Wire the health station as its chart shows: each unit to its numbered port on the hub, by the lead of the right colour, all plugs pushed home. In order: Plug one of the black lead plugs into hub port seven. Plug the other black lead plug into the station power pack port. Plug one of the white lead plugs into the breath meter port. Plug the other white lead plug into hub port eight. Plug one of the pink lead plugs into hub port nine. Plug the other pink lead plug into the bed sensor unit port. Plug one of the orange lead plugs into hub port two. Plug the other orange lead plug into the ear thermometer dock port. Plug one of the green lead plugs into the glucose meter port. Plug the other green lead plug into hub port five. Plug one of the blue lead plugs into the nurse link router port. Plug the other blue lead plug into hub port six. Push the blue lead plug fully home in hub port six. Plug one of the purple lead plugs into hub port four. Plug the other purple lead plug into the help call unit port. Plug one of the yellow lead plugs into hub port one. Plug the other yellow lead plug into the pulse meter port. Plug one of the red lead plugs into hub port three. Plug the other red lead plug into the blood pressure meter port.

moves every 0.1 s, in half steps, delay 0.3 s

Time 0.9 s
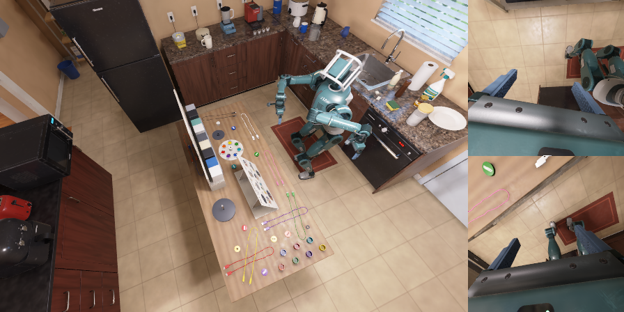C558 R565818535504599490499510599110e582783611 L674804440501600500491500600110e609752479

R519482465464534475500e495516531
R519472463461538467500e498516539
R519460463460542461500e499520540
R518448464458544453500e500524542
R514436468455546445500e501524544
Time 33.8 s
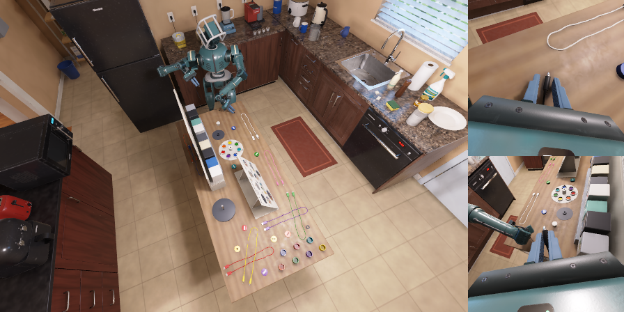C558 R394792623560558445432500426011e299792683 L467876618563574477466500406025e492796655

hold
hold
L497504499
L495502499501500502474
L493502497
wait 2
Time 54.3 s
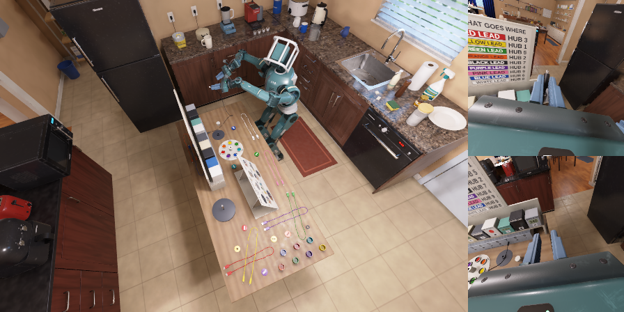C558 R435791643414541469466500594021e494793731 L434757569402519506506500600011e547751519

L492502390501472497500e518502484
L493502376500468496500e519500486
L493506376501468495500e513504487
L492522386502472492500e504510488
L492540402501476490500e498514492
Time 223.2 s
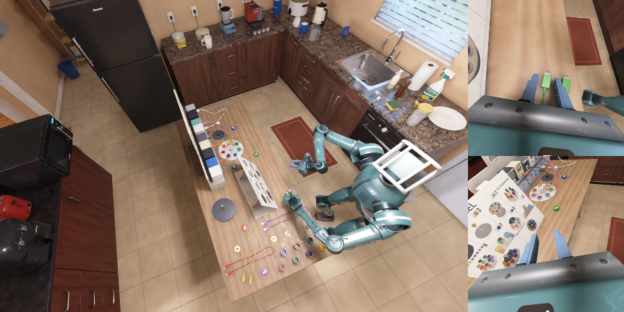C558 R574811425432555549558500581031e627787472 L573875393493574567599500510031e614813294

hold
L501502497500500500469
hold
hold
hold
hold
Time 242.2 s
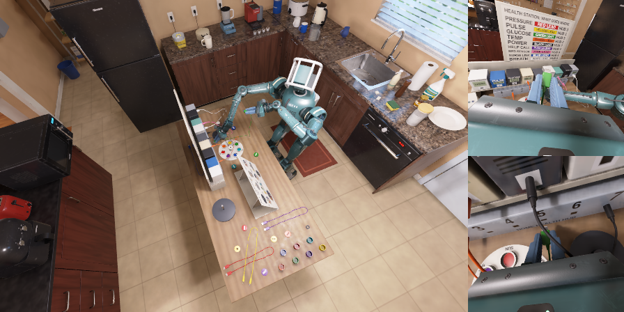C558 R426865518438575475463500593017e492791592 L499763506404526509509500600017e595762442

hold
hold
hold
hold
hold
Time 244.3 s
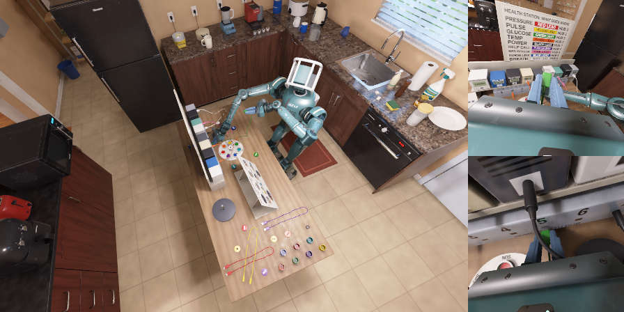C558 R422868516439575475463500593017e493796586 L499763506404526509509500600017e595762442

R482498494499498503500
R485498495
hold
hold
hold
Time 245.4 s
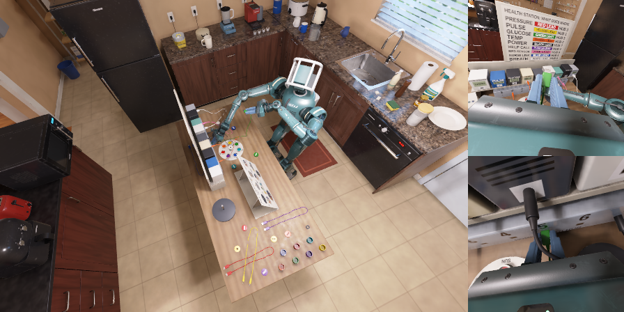C558 R420868515439575475462500593023e494797585 L498763506404526509509500600017e595762441

hold
R501498502
R507490503
R514478508e495470515
R522458517 L499498498
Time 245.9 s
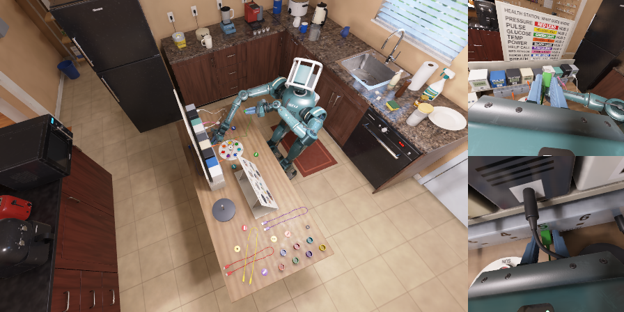C558 R420868515438575475462500593027e493797586 L499763506404526509509500600017e595762442

R528440530 L496494493
R527424549 L490490487
R524410563501500497500 L484486482
R524404570e512438589 L483484480
R526402573e520442591 L483484480
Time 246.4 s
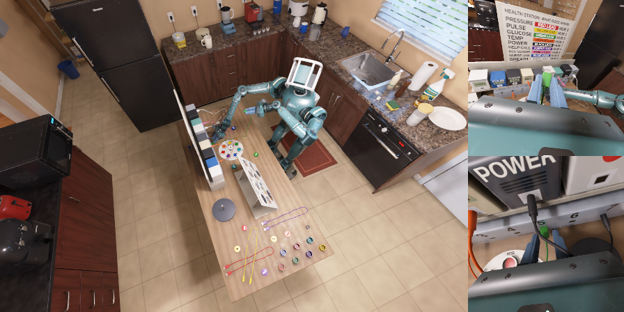C558 R425857520438574475462500593027e492785598 L498762505404526509509500600017e595762441

R530402573498498504500e527454598 L486484481501500502500
R534404568495496508500e532464595 L488486484
R539404565494494513500 L489488486
R545404562493494519500 L490490487
R550404559489492525500 L492492491
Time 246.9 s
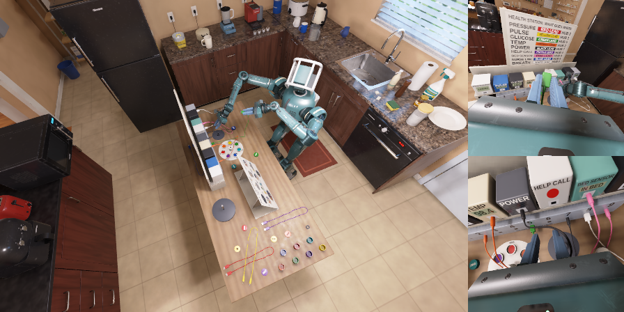C558 R433830540437573473461501592027e498771624 L493758500404526509509500600017e596762441

R555404556486488527500 L493494492
R555406553484488528500 L495496496
R552414548486490527500 L495496496
R538438535489492521500
R522460522494496513500 L498500497
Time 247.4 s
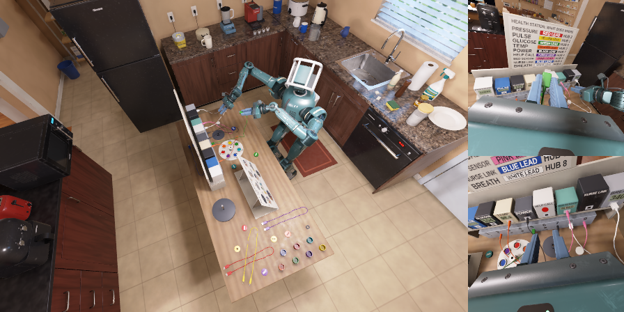C558 R446804557426555460453501588027e512776652 L491756497404526509509500600017e596762441

R511480510497498507500
hold
hold
hold
B500500495
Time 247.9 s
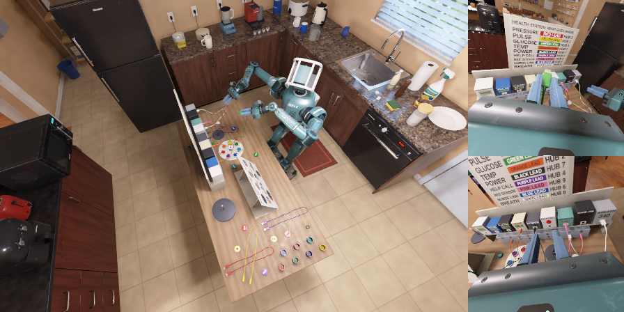C558 R454791564422541453449501586027e518783661 L490756496404526509509500600017e596762441

B500500482
B500501465
B500501450
B501501441
B501500441
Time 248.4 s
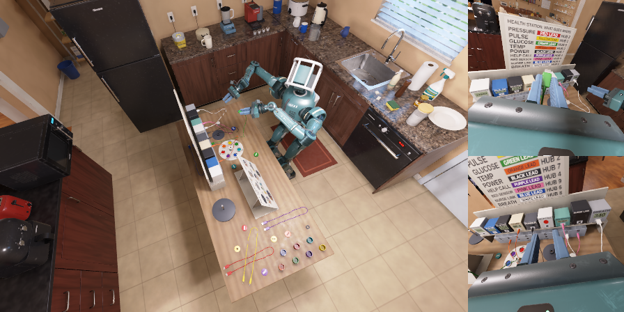C558 R455791572419541458454501589027e524783665 L487756503404526514515500599017e589762442

B500500449
B500500461
L502498499 B500501478
hold
hold
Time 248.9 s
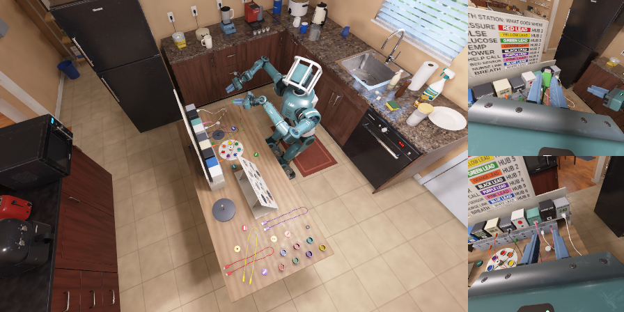C558 R460791603413541474472501596027e547783680 L478756528409526533534500594017e566762448

hold
hold
hold
hold
hold
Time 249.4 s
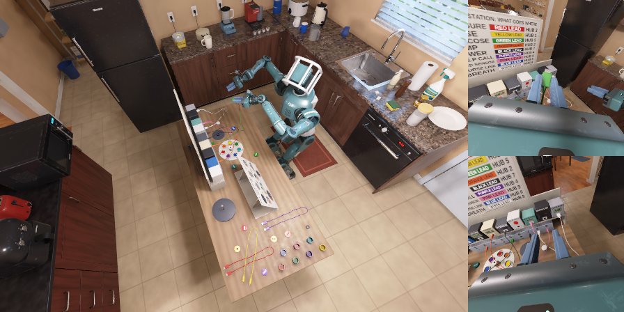C558 R461791604412541475473501596027e548783680 L478755529410526534535500594017e565762448

hold
hold
L491502485500494500500
L477504465500486500500
L459506436499474498500
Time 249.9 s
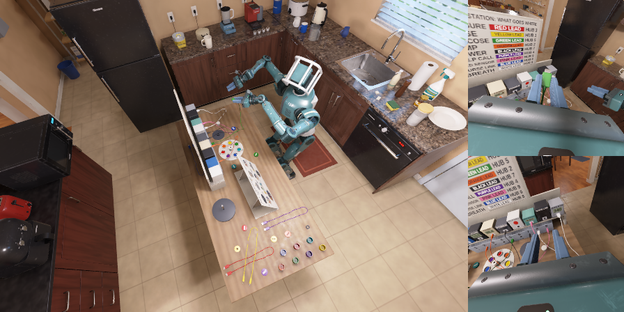C558 R461791604412541475473501596027e548783680 L478755529410526534535500594017e565762448

L443508410499464498500
L435510397499458498500e492500507
L432512392499456498500e489496513
L433514393501454497500e483498518
L439520399501458497500e477504521
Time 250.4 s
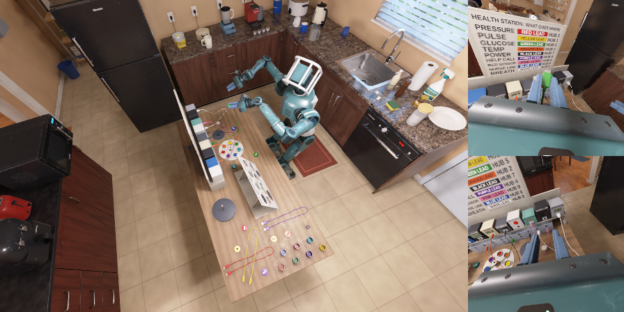C558 R461791604412541475473501596027e548783680 L465757510404527509510500600017e564763449

L446534411499464494500e477506521
L453550423501468490500
L462564441503474489500
L470580455504482488500
L479596469506488482500
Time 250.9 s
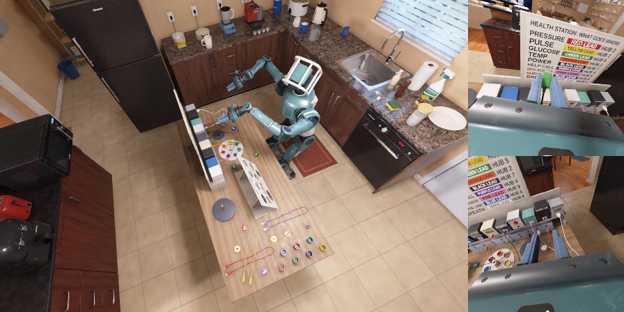C558 R461791604412541476473501596027e548783680 L449765484409532474472500596017e558764454

L487608482508494479500e483534503
L490618492508498479500e487536501
L494624494508500479500e485540502
L496628498510500478500e485548502
L496624498510500478500e482544509
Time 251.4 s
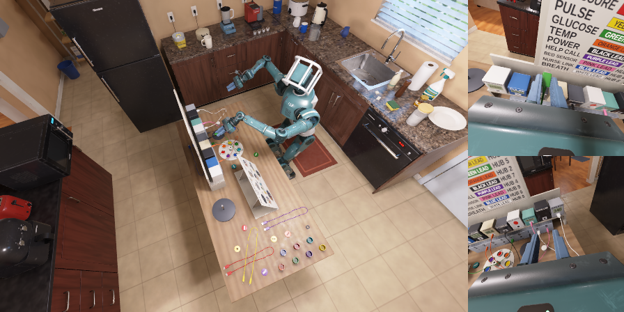C558 R461791604412541475473501596027e548783680 L444793476419548467463500593017e553774456

L496626498510500478500
L495624499508500479500
L495618499508500479500
L493604497507500481500e482544525
L492572495e485526518
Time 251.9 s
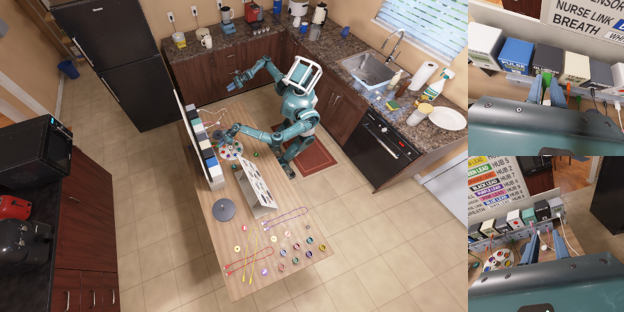C558 R461792604412541476473501596027e548783680 L442828475431567472462500593017e548787458

L491538496501500497500e490514515
L493514497e495508508
hold
hold
hold
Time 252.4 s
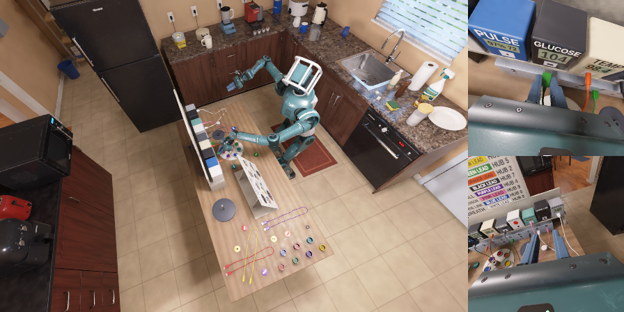C558 R461792604412541475473501596027e548783680 L440845474438574475462500593017e545795463

hold
hold
Re500492500 L493508500
L487514501
L484510500
L486504497
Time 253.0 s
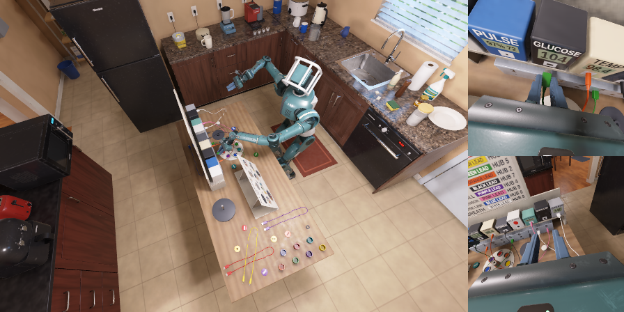C558 R461791604412541476473501596027e548783680 L440845474438574475462500593017e544795464

L488500496
L488500496
L490500495
L490500495
L487500494
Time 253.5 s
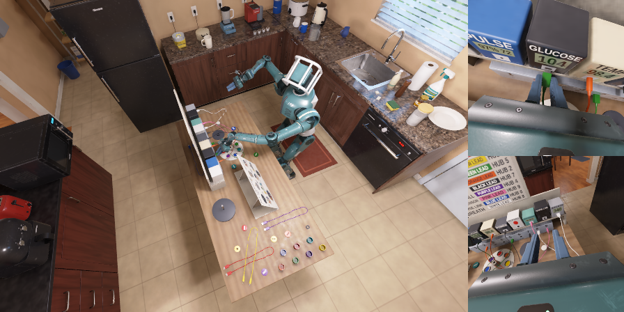C558 R461791604412541476473501596027e548782680 L436847474438574475462500593017e542796468

L484500493
L480500491
L483500492
hold
hold
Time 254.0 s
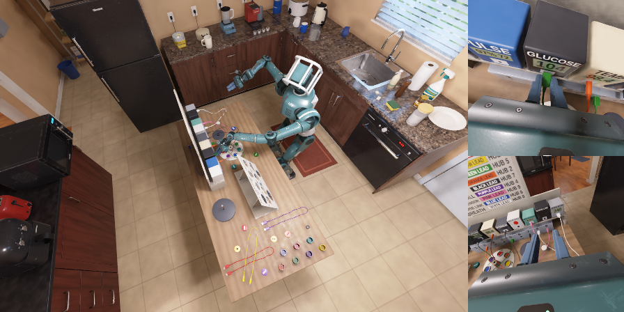C558 R461791604412541475473501596027e548782680 L434847473439575475462500593017e541797472

L491500496
L497500499499500505515
L500500500500500504510
hold
hold
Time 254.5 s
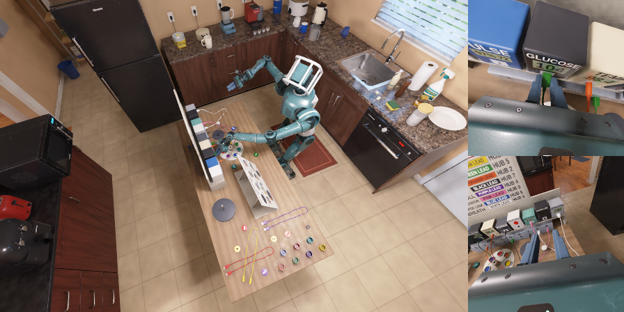C558 R461791604412541475473501596027e548782680 L434847473439575475462501593017e541797471

hold
hold
L500498500
L505490501
L512478504
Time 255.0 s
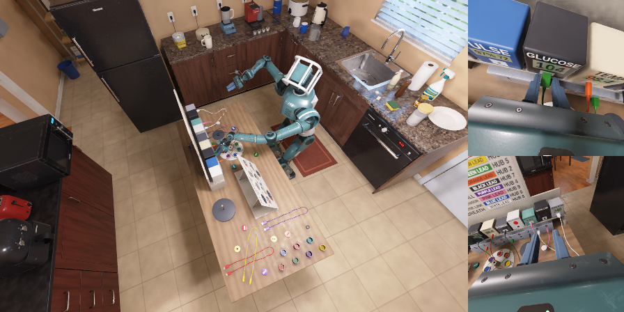C558 R461791604412541476473501596027e548782680 L434847473438574475462500593027e541797470

L520460506499500503500
L525438511499500505500e518460464
L520412506496500512500e520450464
L513394506493500519500e522446470
L509382504492500521500
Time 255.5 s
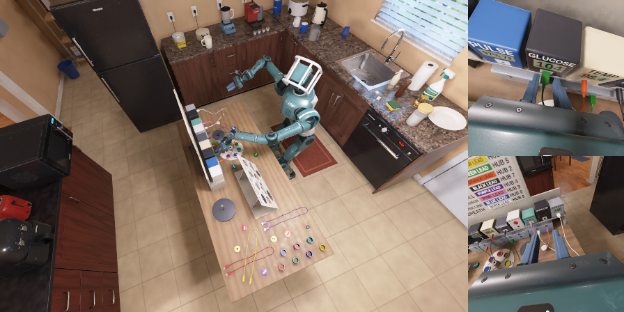C558 R461791604412541475473501596027e548782680 L438840474436573475462499593027e544791464

L509378504492500521500
L511380503492500521500
L509378504490500522500e520450490
L508380502490500522500
L511380503490500522500
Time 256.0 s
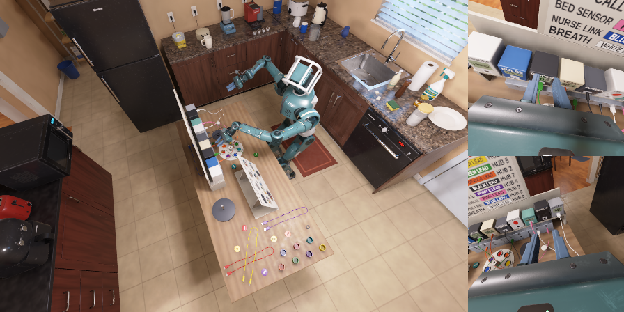C558 R461791604412541475473501596027e548783680 L441809476424558470463499593027e550778457

R501500495 L519396500492500521500
R503500489 L528410500493502519500e526466484
R504500484 L539432499494502513500
R505500478 L550458498496502509500
R507500470502500499500 L562484495499504505500
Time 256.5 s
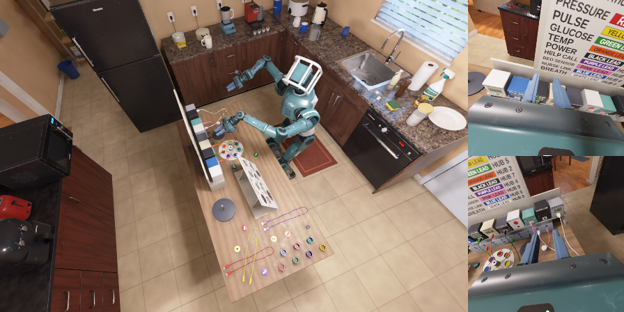C558 R461791603412541475473501596027e547782680 L445777476414538466463500593027e556767454

R509500462 L572508491501504502500
R512500455 L585530490501506497500e559510448
R513500452 L594548490501506495500e567514445
R512500451 L599558489504506491500e570524446
R513502448 L600562488504506491500e573528451
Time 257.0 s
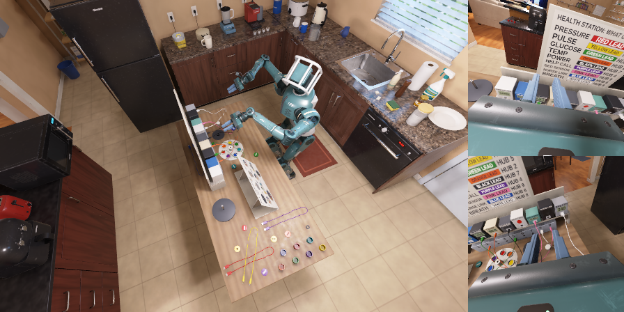C558 R463792595412542476473500596027e542777676 L463771475411531468466499594027e570766442

R512502451501500497500 L597562490502506492500
R511500453e474466464 L590556490502506492500
R508498467 L566542493502504492500
R505498481 L539528495501502495500
R502502492 L517516501
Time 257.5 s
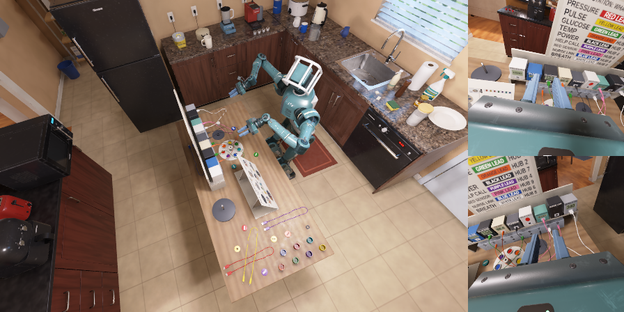C558 R466792581413543476473500596027e533768666 L490786472411537474472500596027e590774429

hold
L500502500
hold
hold
hold
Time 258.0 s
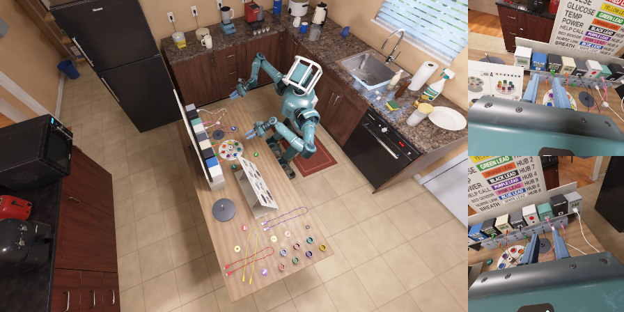C558 R468792577413543476473500596027e532766664 L498791472412540476473500596027e594776427

B499499502
B497497506
L500498500 B495494511
B492490517
B489487524
B486484529
B483480535
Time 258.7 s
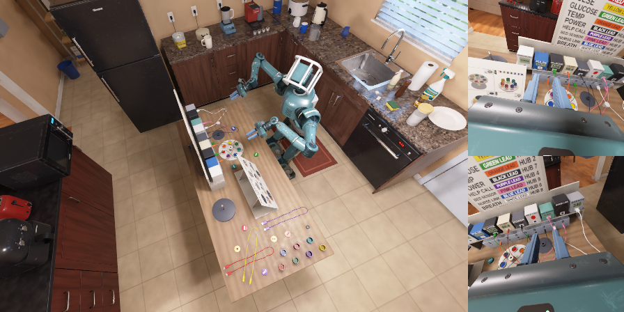C558 R468792576414543473470500595027e530766665 L502791471413540473470500595027e600776430

B481477540
B479474545
B477472549
B475469554
B474468556
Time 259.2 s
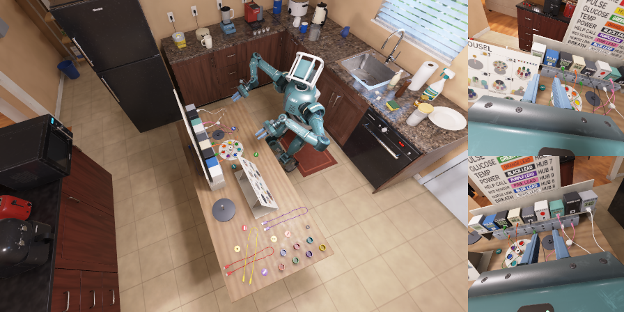C558 R473792570418543461457500590027e522766666 L521791471417540461457500590027e624776444

B472465561
B472464563
B470462566
B469461567
B469460568
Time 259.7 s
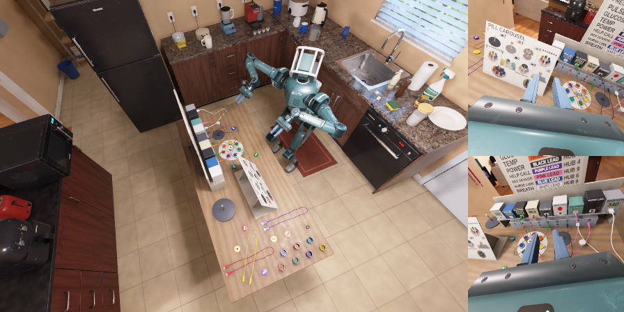C558 R483792561429543444438500578027e508766666 L552791475428540443438500578027e658776473

B469460570
B469460570
B469460569
B469460568
B469461568
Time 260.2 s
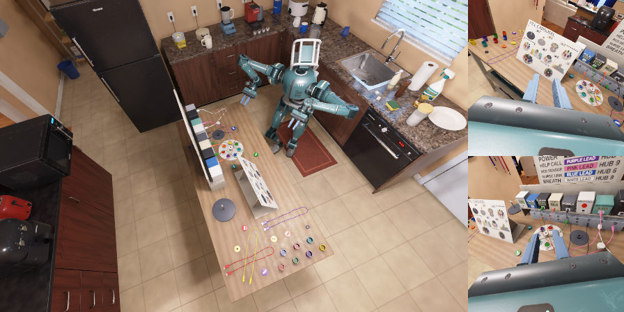C558 R496792554447543427419500559027e492766662 L585791490446540426419500559027e688776515

B470462567
B471463564
B472465561
B474468556
B475469553
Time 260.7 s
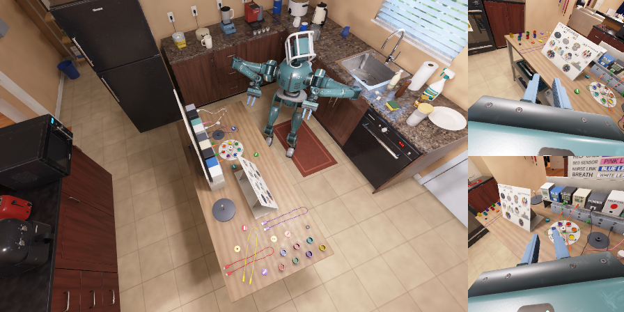C558 R510792551467543416407500536027e478766654 L612791512466540415407500537027e706776563

B477471550
B480475545
B481478540
B483481535
B486483530
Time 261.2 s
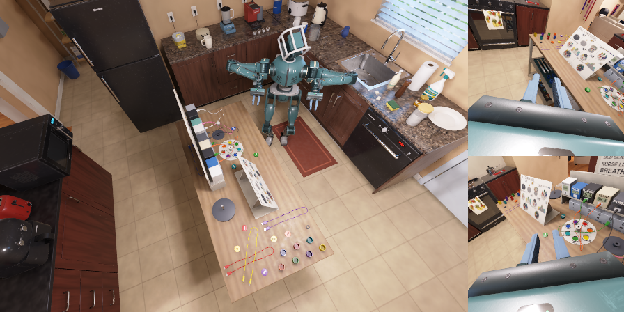C558 R520792551485543411401500517027e469766646 L629791533484540410401500517027e710776602

B489486524
B492490518
B494494512
B497497506
B498498503
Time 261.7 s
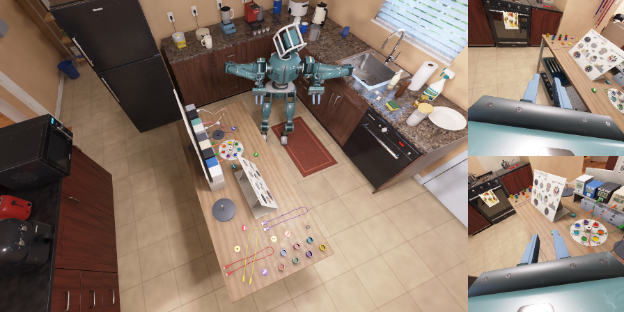C558 R526792552494543410400500506027e465766641 L636791546494540409400500507027e710776623

B495497506
B489494512
B483490520
B477487526
B473484532
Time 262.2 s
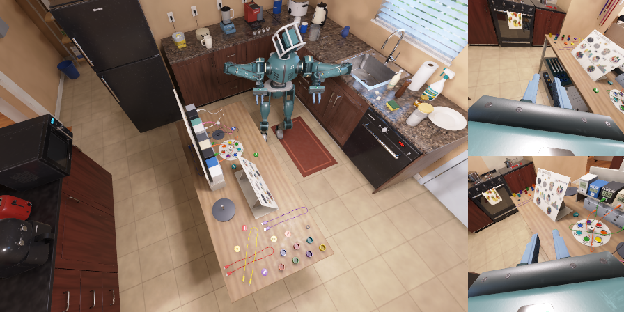C558 R528792553497543410400500503027e465766641 L638791550497540409400500504027e709776629

B468480538
B464477544
B459475548
B456473552
B452470557
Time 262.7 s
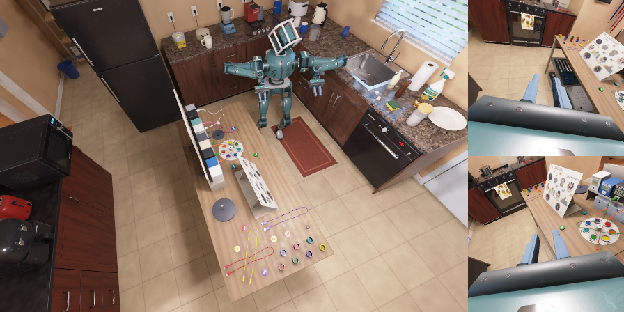C558 R536792562509543410400500490027e462766641 L646791574509540409400500490027e706776662

B450467561
B447465565
B446465567
B444463569
B442462570
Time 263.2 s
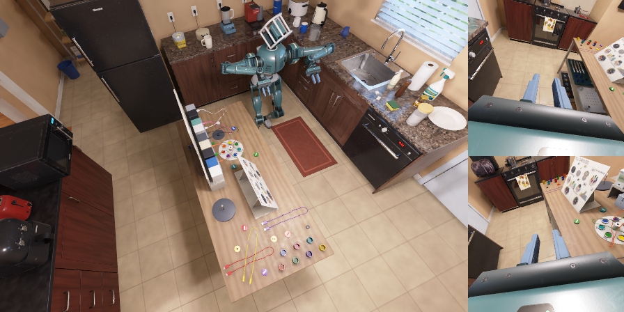C558 R547792581529543414405500468027e457766640 L651791616529540413405500468027e690776715

B441461572
B440461573
B441462572
B442462571
B442462571
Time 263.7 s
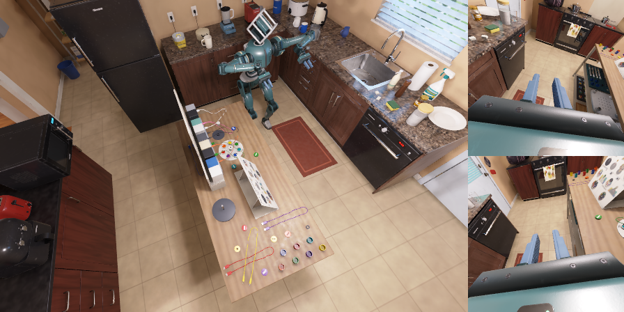C558 R554792605551543426418500443027e451766637 L644791668552540424417500444027e654776774

B443463569
B445464567
B447465565
B450468560
L502502499501500502500 B453471556
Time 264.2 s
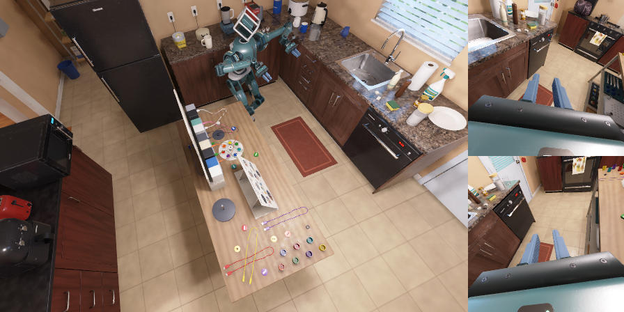C558 R554792630569543442436500423027e446766634 L624791715570540441436500423027e605776820

B457473552
B460475548
B465478543
B469481538
B474484531
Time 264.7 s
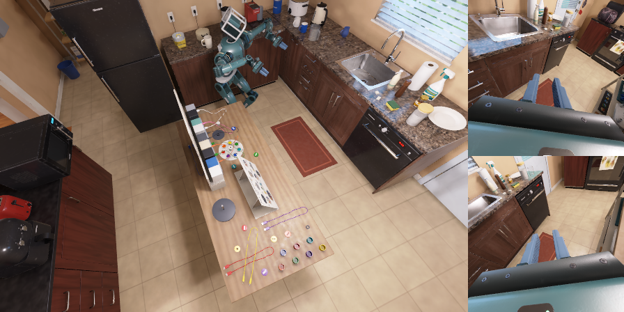C558 R549792649580543458453500411027e443766630 L600791747581541457453499412027e560776845

B478488525
B483491519
B489494513
B495497507
B496497501
